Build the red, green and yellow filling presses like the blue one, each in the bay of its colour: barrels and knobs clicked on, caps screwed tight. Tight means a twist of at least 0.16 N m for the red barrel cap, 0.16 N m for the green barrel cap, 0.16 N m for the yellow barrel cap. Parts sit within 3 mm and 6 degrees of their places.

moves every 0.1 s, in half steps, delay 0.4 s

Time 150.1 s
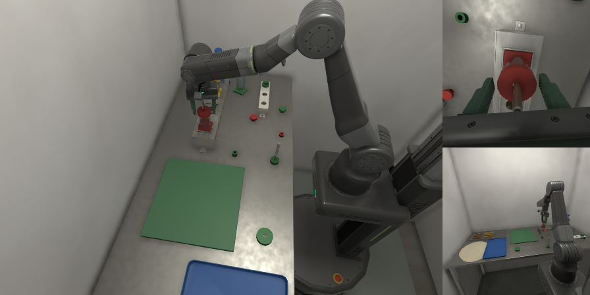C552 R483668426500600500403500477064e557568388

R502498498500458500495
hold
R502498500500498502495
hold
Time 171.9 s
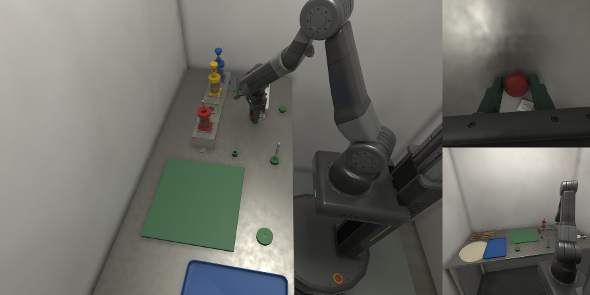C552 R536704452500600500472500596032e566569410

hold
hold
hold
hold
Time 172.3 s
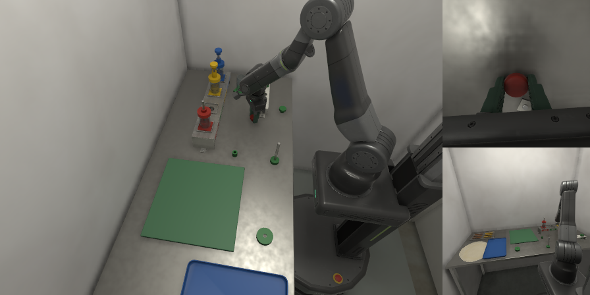C552 R536704452500600500472500596031e566569409

R500484498
R500466498
R498444498
R493428495
R474416485500502500500
R454410475500506500500
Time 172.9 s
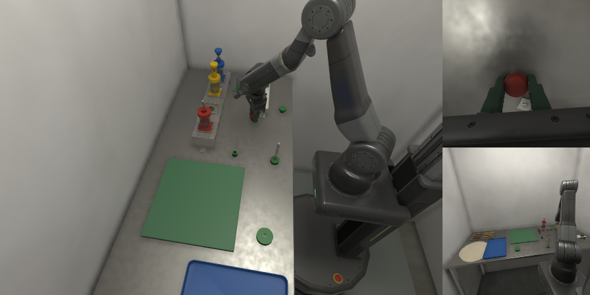C552 R535701452500600500472500596031e568567408

R437410466498512500500
R430412463498518500500
R426414462500522500500
R424416461500524500500
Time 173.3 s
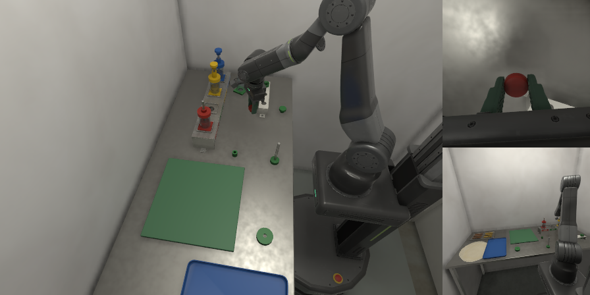C552 R530683450500600501474499596031e575561400

R424416459500524500500
R424416459500526502500
R422420459500526502500
R418430458500526500500
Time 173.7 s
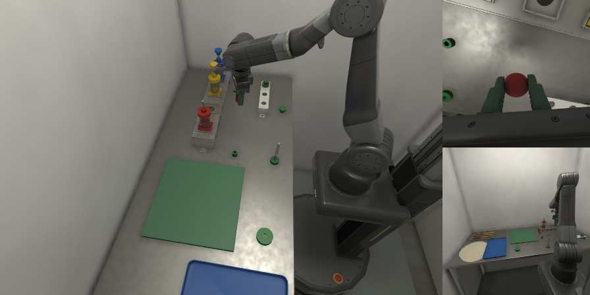C552 R514665442500600500489500599031e576559392

R420452459500522500500
R428474462500516502500
R444488471500510502500
R465496481
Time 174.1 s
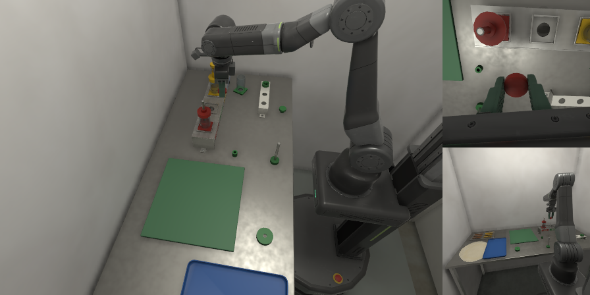C552 R496648433500600501509499600031e572560388

R483498491
hold
hold
hold
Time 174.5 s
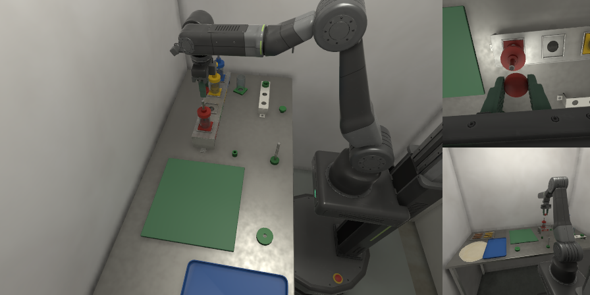C552 R483644427500600501517499599031e564564387

hold
hold
R504500501
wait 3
R500516498
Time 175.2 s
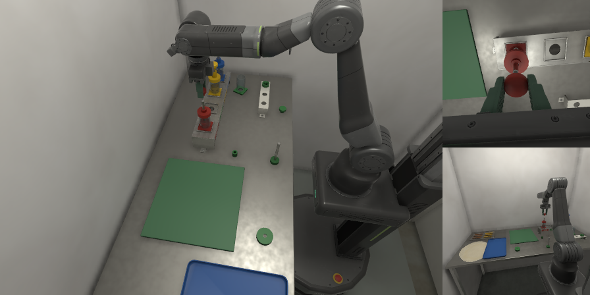C552 R483644426500600500517500599031e564564387

R501532496
R501530496
R502520498
R502516498
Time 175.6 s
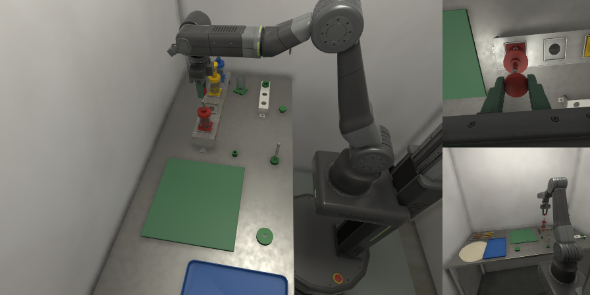C552 R483646427500600500517500599031e564564387

R502516498
R502518500
R502520500
R502522500
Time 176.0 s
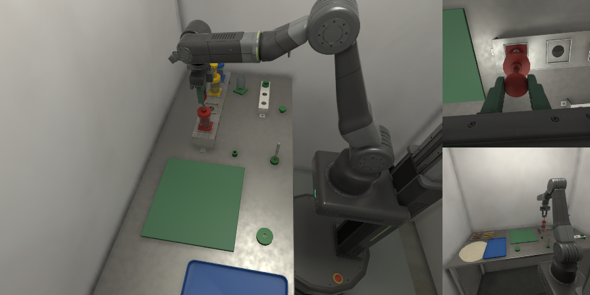C552 R483651426500600500517500599031e562565387

R502530500
R502532498
R502530498498500498500
R502522500
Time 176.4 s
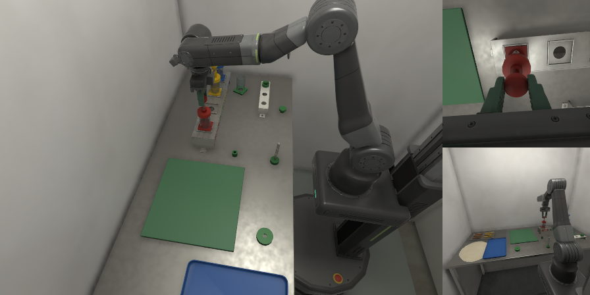C552 R483653426499600501517499599031e561565387

R502514500
R502506500
R502498500
hold
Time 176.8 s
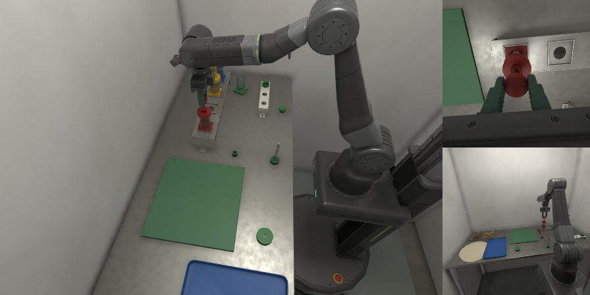C552 R483654426499600500517500599031e561565387

hold
R504498499
hold
R502498498
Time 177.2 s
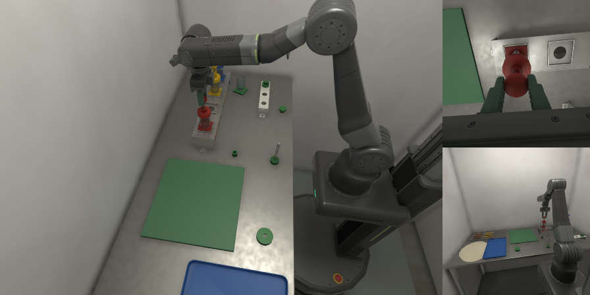C552 R482654427500600500517500599031e561565387

hold
hold
R500498498
hold
hold
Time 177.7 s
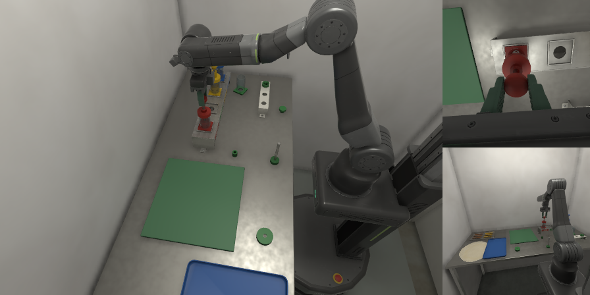C552 R483654426500600500517500599031e562565387

hold
R502498498500500500519
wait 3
R502490500
R502474500
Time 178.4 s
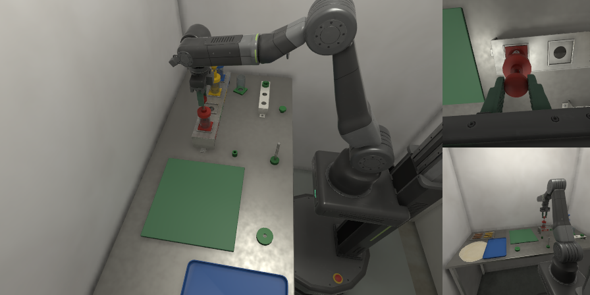C552 R482653426500600500517500599050e561565387

R507458507
R514450523
R523458541500502500514
R529474552500506500500
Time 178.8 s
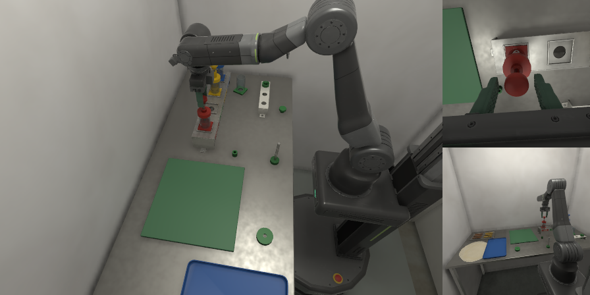C552 R482651426500600500517500599050e562565387

R535490563500508500500
R539498572500510500500
R547508586500514500500
R553522597500518500500
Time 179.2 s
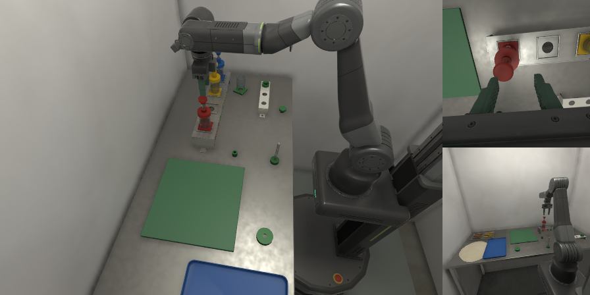C552 R487643434500600500519500598050e565563390

R558532606500520500500
R559536609502520500500
R559538609502522500500
R559538607500522500500
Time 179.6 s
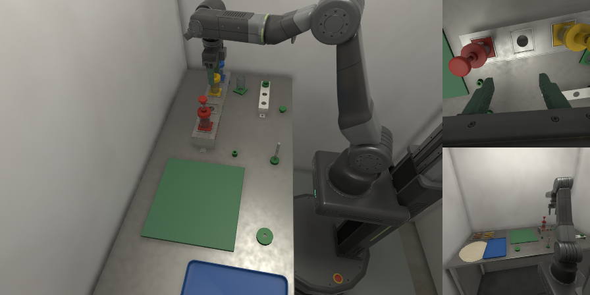C552 R498646456500600499530501595064e567564398

R557540608500520500500
R557540608502518498500
R554544602502516498500
R550550593502512500500
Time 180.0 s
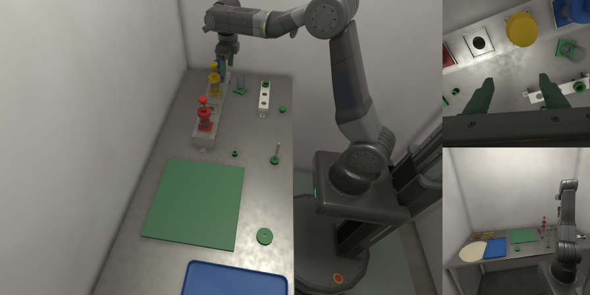C552 R509653477500600499544501590064e568569410

R540556570502508500500
R525562539
R510558514
R504548503
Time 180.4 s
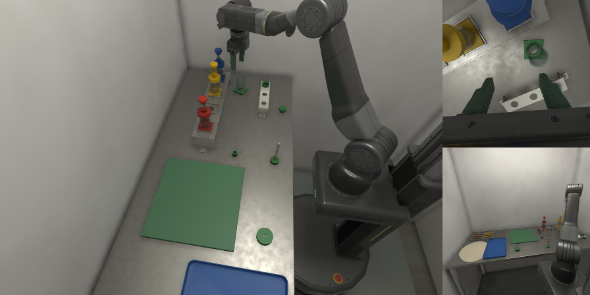C552 R520664500500600500554500584064e568577425

R502530498
R501512496
R501500496
hold
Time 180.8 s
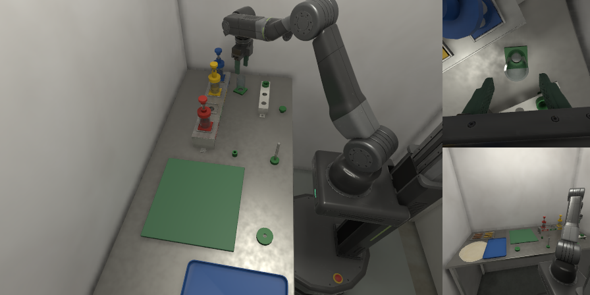C552 R523677506500600500555500583064e566582431

hold
R502512498
R502528498
R502542498
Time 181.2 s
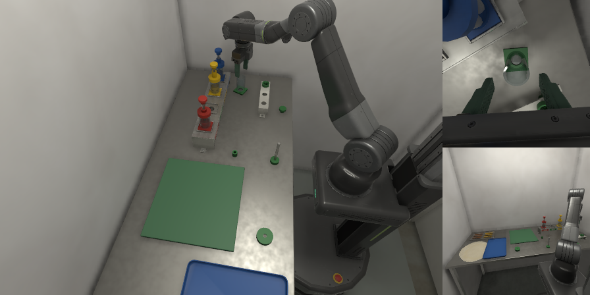C552 R523678505500600500555500583064e566583431

R500548498
R500544498
R500530498
R503516496
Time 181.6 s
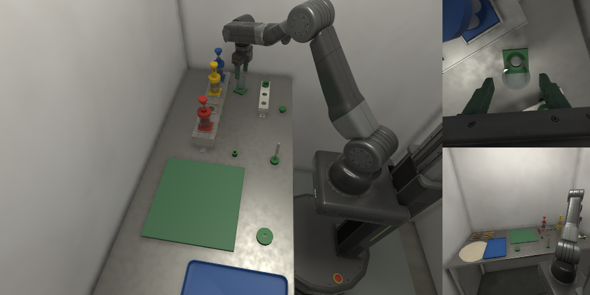C552 R523685505500600500555500583064e565585433

hold
R502498498
R502496498500500500460
R500498498500500500460
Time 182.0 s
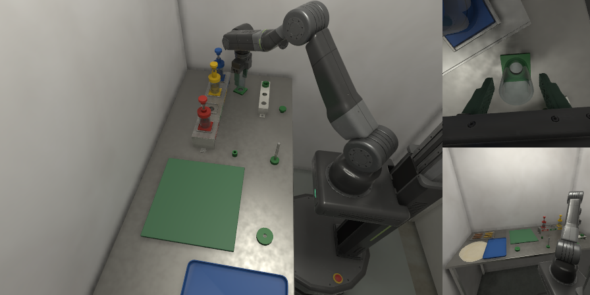C552 R523691505500600500555500583064e563587434

R500498498500500500460
hold
hold
hold
R502498498500500500460
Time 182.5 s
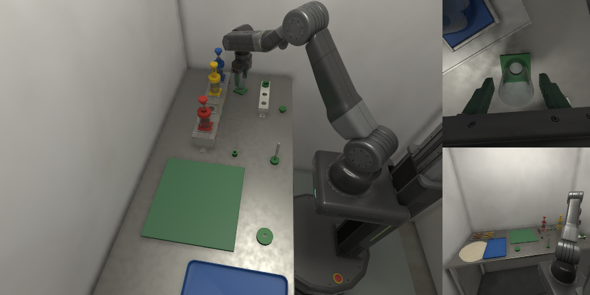C552 R523691505500600500555500583064e563588434

R502498498500500500490
R502498498500500500490
R500498498500500500490
hold
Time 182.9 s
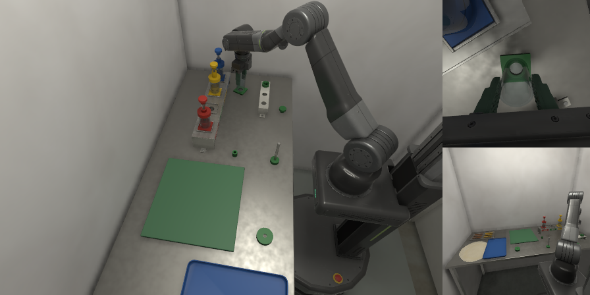C552 R523691506500600500555500583043e563588435

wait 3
R503482496
R503460496
R502430498
R500408498
R496392491
